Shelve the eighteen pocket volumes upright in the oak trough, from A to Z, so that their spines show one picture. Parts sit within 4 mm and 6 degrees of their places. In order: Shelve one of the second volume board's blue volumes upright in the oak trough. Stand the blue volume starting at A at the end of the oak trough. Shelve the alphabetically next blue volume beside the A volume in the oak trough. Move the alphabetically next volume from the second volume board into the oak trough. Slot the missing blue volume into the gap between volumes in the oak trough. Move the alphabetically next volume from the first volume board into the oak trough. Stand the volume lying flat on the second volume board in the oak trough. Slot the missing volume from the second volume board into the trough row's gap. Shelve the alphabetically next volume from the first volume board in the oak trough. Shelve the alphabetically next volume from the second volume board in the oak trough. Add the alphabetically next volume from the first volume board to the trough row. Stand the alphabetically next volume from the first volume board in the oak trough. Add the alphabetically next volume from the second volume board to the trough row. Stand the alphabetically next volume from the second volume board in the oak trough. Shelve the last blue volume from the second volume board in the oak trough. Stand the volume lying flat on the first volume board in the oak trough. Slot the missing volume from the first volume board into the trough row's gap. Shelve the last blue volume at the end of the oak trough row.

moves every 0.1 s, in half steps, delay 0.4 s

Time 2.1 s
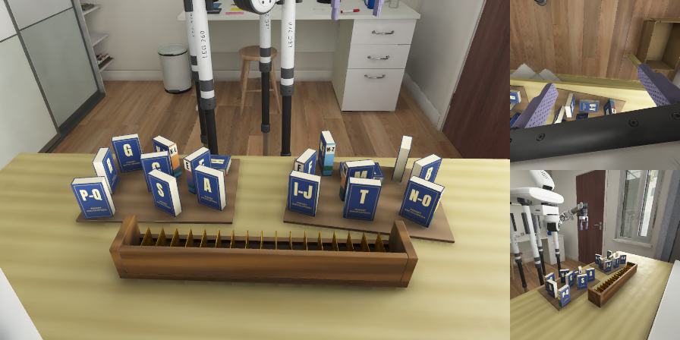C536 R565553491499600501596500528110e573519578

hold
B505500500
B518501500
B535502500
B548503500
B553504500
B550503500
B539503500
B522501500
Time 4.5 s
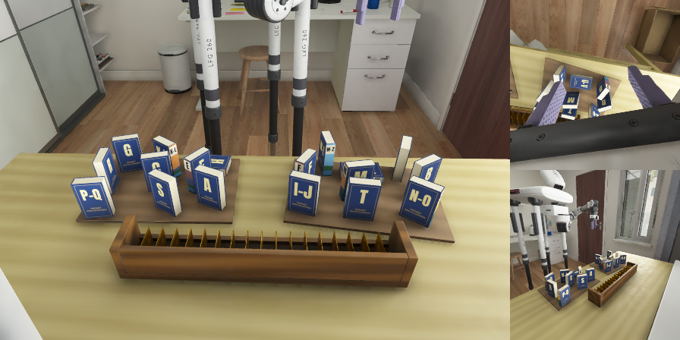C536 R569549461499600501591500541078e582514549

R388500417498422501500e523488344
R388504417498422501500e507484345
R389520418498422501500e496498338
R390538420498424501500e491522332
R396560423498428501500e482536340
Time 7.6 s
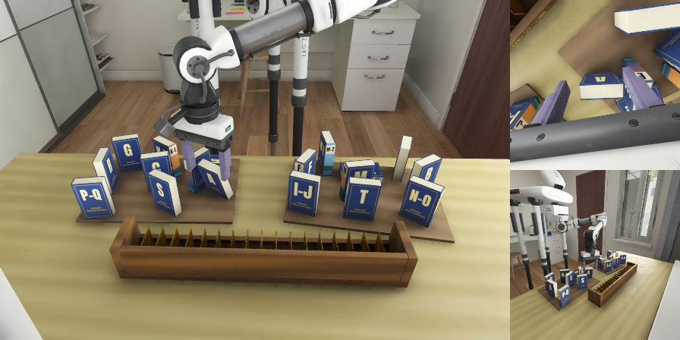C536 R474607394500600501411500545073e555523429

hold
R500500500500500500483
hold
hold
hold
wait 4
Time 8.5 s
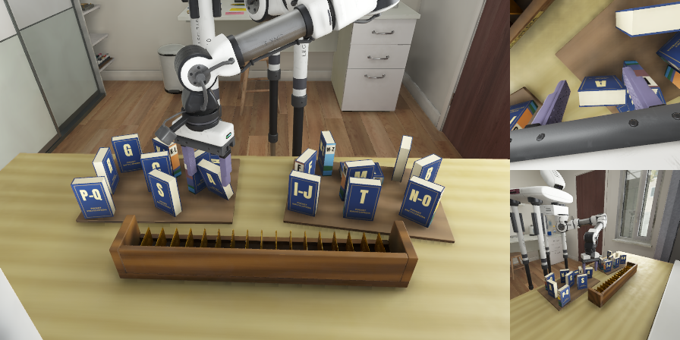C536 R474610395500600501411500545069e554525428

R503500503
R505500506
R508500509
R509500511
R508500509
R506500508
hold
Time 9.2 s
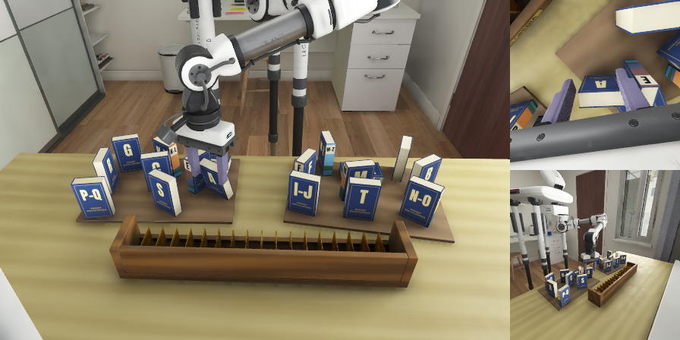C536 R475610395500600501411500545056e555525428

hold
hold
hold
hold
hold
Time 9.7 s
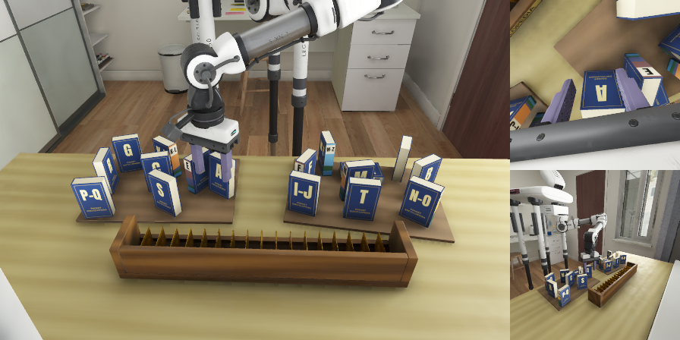C536 R476610397500600501411500545056e557524430

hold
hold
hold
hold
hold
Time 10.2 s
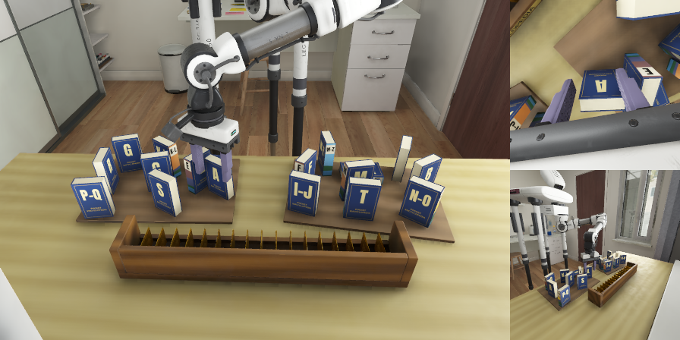C536 R476610397500600501411500545056e557524430

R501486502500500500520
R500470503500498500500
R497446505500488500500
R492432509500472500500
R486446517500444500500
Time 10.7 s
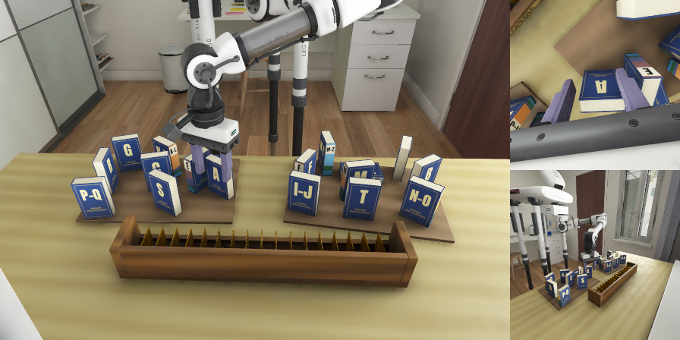C536 R476610397500600501411500545056e557524430

R478472527500420500500
R473492533500402500500e488494495
R472500535500394500500e489510491
R472504535500394500500e487504490
R475504532502400499500
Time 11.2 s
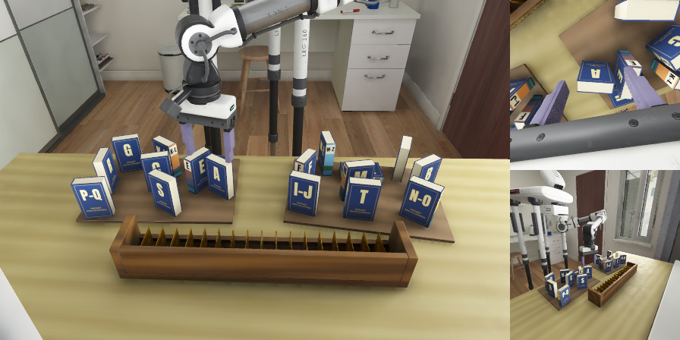C536 R475598399500600501404500526076e557517432

R479504525500418500500e484492493
R484504519500440500500e498518491
R492502512501466502500e505526493
R497502505501484502500e503514497
hold
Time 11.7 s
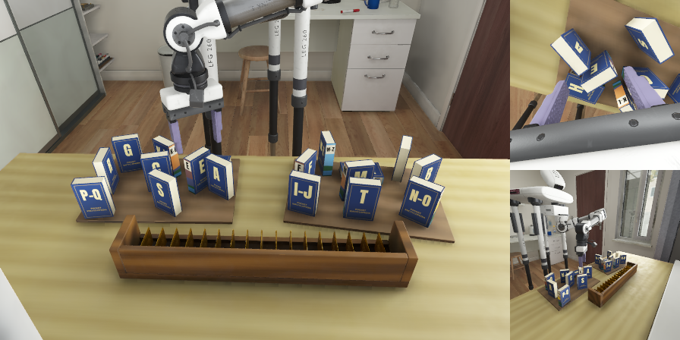C536 R468597407501600501418501443076e553515430

hold
hold
R500512500499500498500
R501526502
R501542502
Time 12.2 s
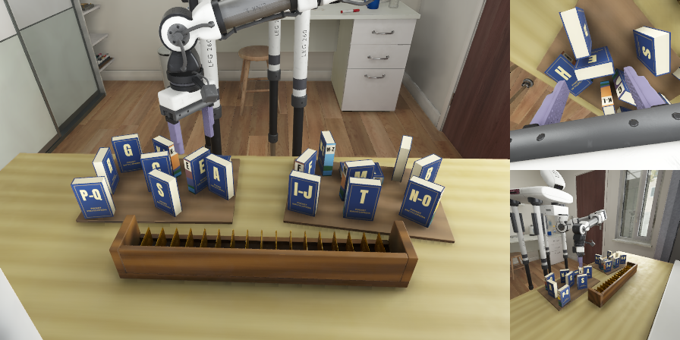C536 R466598410500600501438501422076e553518429

R500550500
R499546498
R500534500
R500518500
hold
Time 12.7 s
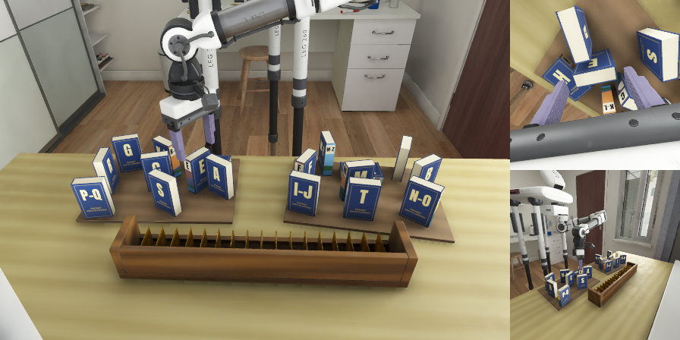C536 R466603410501600500438501422076e552519428

hold
hold
R500500500502500499480
hold
R500500500500500500500
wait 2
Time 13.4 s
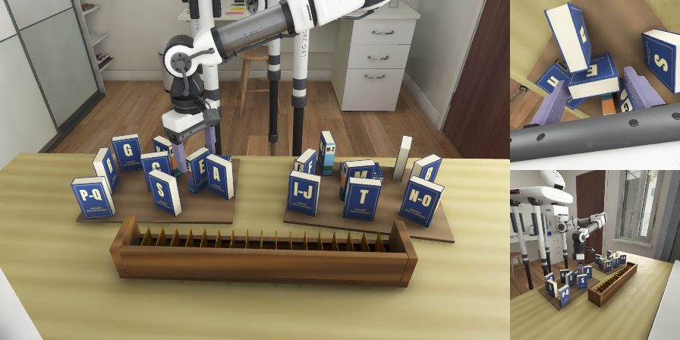C536 R466609410501600500438501422076e551523427

R500500500500500500493
hold
hold
R500486500
R500464500
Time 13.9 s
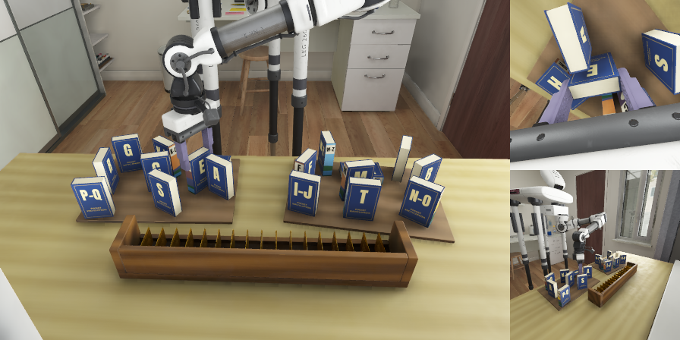C536 R466609410501600501438501422060e551523427

R500422500
R500386500
R502376499500502500500e515464521
R508392494500508500500e519496513
R527434477502530499500e526518509
R551470455502556499500
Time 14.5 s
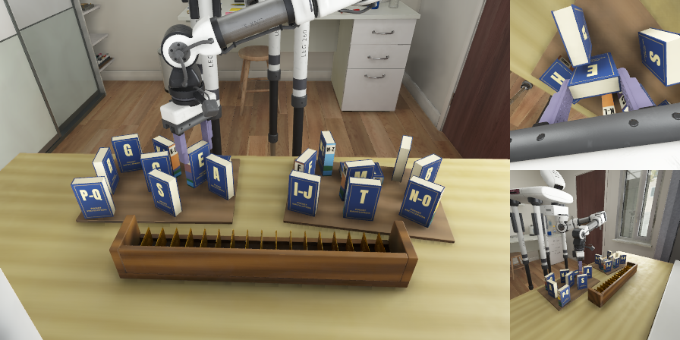C536 R466602410501600501438501422060e552519428

R575494434502582499500
R590498421500598500500
R595500417499604498500e547524528
R593500418499604498500e535518523
R592500420499604498500
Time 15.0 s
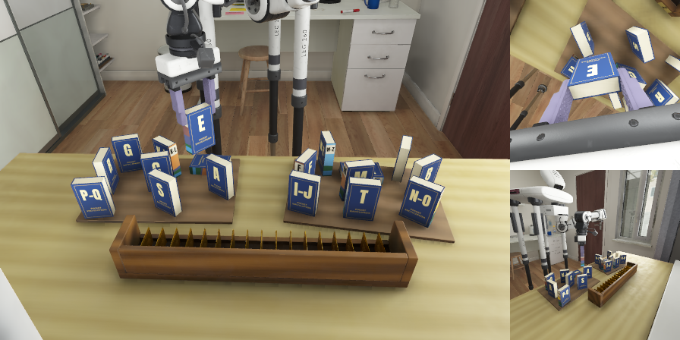C536 R471580406501600501424502436060e557517432

R593500418500606500500
R595500417500608500500
R596500416500610500500
R595500417500608500500
R590504421499604498500
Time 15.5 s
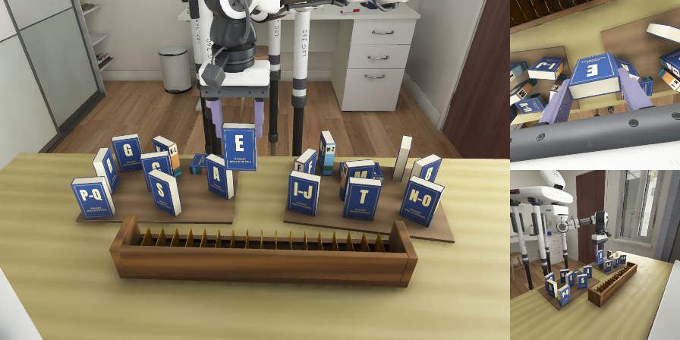C536 R494580386501600500401501517060e567524438

R581508429499594498500
R567518440499580498500
R554524452500564500500
R537528466500546500500
R523522478500528500500
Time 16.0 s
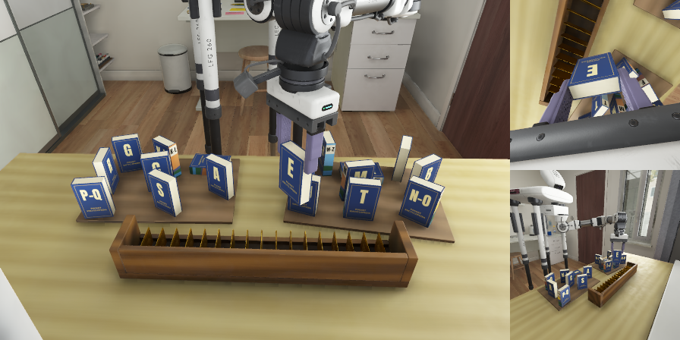C536 R517581365500600500453499589060e570530439

R509514489499514498500
R503506495500506500500
hold
R500500500
hold
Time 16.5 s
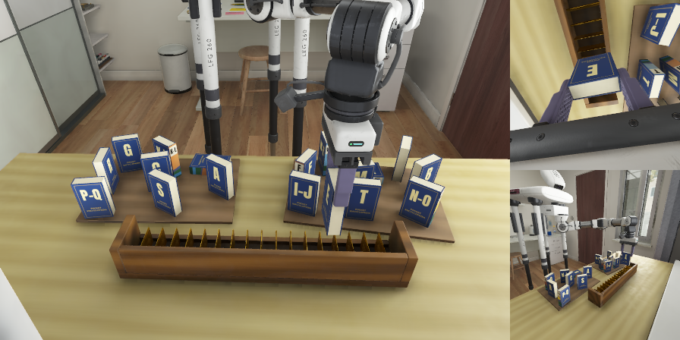C536 R530586354500600501502499600060e568534436

hold
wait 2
R499518498498500501500
R499538498
R499552498
R499552496
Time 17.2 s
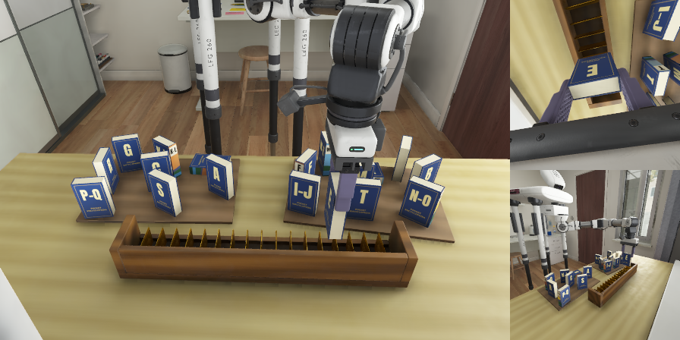C536 R530587353500600501504499600060e568535436

R499556498
R500560497499500498500
R500554500
R500542500
R500522500
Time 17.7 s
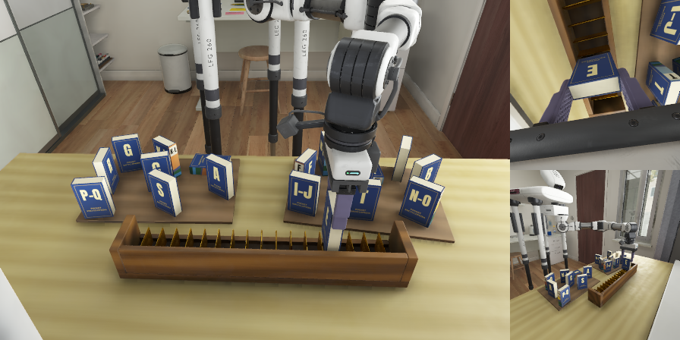C536 R530597353499600500504500600060e568539436

hold
hold
R500502500500500500516
hold
hold
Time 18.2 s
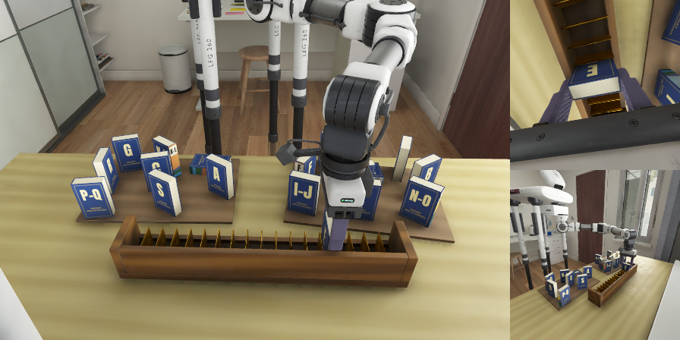C536 R530607353500600500504500600060e568545436

hold
hold
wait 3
R500482500
R497464503
R484440516500492500500
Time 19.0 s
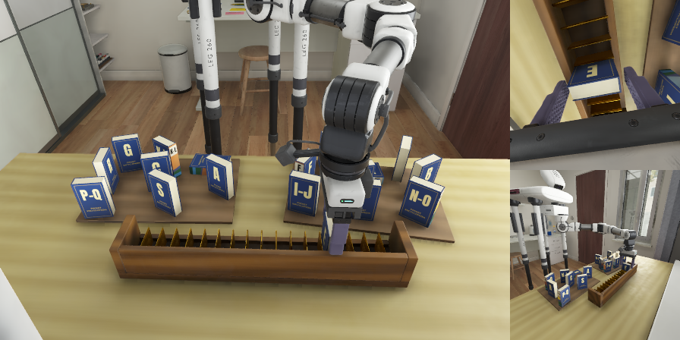C536 R530608353500600500504500600076e568545436

R466430534500482500500
R435446560500468500500e517478517
R412474585500456500500
R397496601501446502500
R392500605501444502500
R390504606501442502500
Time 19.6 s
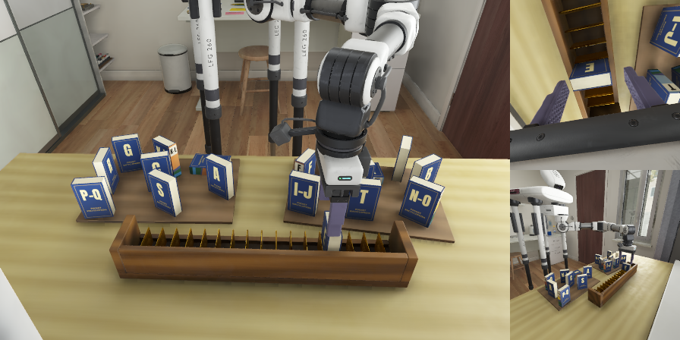C536 R527598356500600500499500600076e569539437

R389508607501442502500
R390518606501444502500
R394524600501446502500e467510470
R411526583503454500500
R432524565501464502500
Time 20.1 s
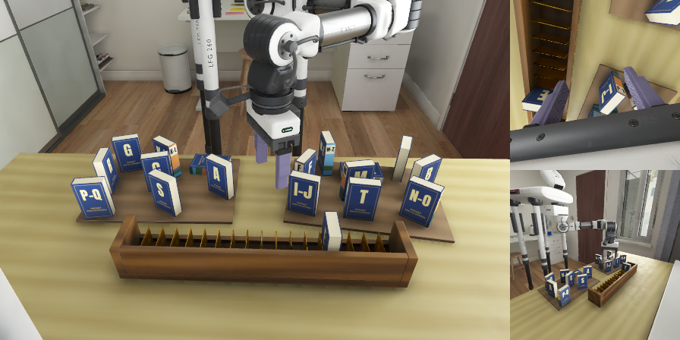C536 R503594380500600499456501590076e572537439

R460516539501478502500
R480508520501490502500
hold
hold
R500500500500500500500
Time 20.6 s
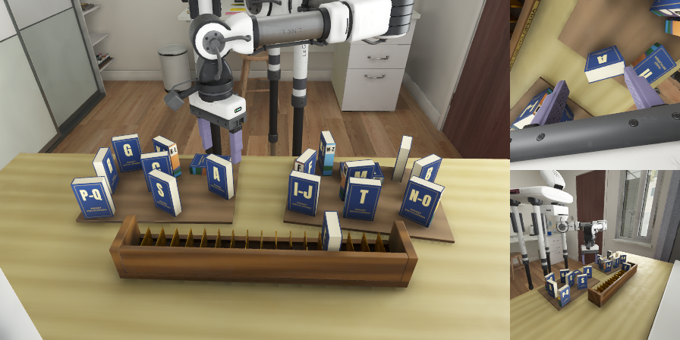C536 R480599402501600500423501564076e565538433

hold
hold
R505502496
R510508494
R510530494500498500500
R503548497
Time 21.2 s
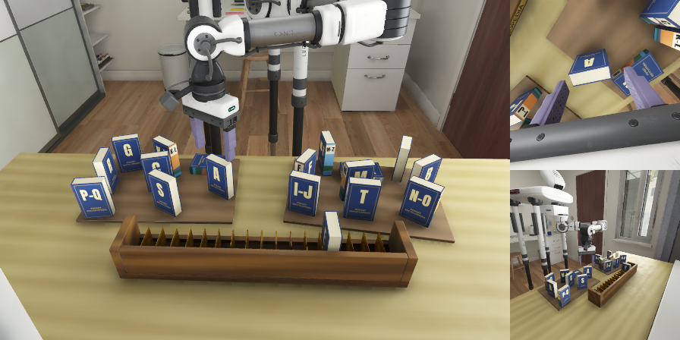C536 R477600405501600500420500560076e564539432

R499546498
R499530498
R500512500
hold
R500500500
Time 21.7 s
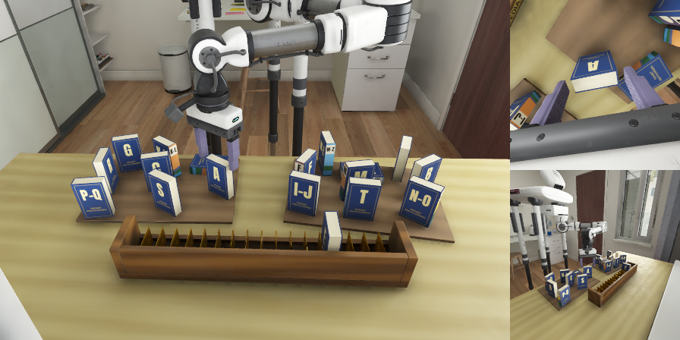C536 R478607404501600500420500560076e564541433

hold
hold
R500500500500500500480
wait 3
R500500500500500500493
hold
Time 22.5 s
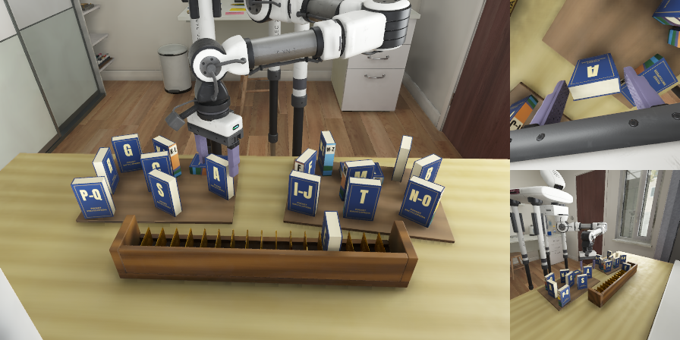C536 R478609404501600500420500560076e564543433

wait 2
R507490496500502500500
R518474490500506500500
R541444474500514500500
R560416460500522500500
R577400448500528500500
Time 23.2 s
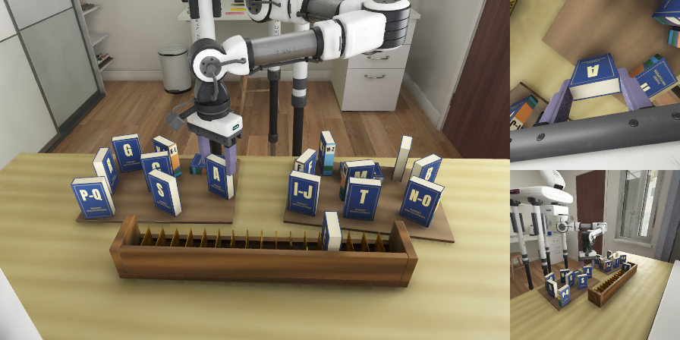C536 R478609404501600500420500560060e564543433

R584402445500530500500e531464534
R593414440502532499500
R602432435502536499500
R608458430499538498500
R613480426499540498500
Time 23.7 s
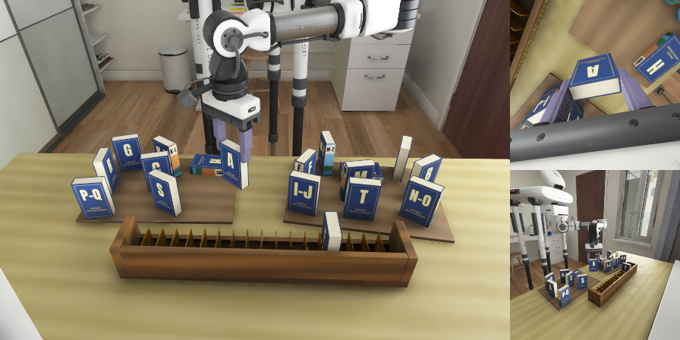C536 R489594396500600500429500571060e570535438

R614496424500542500500
R613500426500542500500
R611502427499540498500
R607502428499538498500
R598508433499536498500
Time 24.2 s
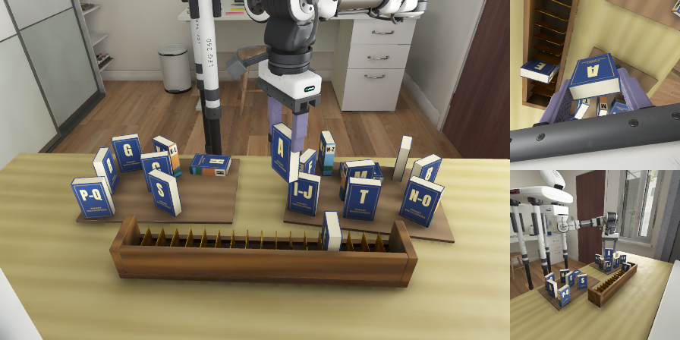C536 R515580380500600501454500589060e577531445

R587514442499532498500
R572526452499526498500
R557534462499522498500
R539536472499516498500
R524530479500510500500
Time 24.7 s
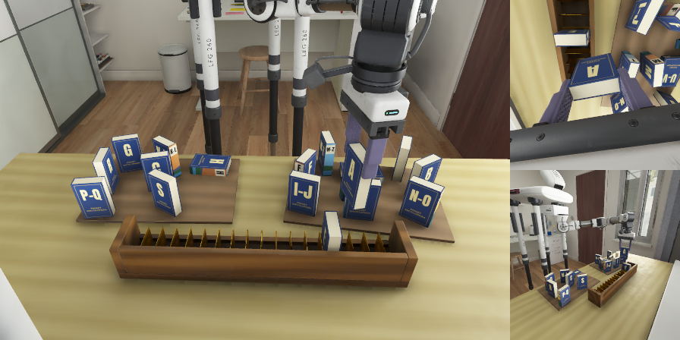C536 R542580361499600501486499599060e576533444

R514520488
R506512495500502500500
R502504499
hold
hold
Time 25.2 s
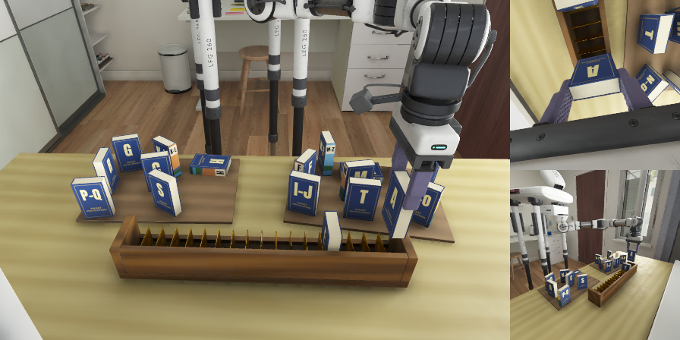C536 R555587352500600501503499600060e573536441

R497512500
R496524498
R497540497
R500548497497500500500
R502558499
R502560499
